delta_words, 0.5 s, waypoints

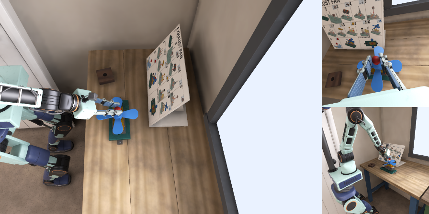R -117 876 456, 69 68 27, 36 0 -93, 26. Base. Camera 1058, 7 88 47, 100 -8 0

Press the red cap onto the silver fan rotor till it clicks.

R left 4 down 9 tipaway 0 close 13 B500500500
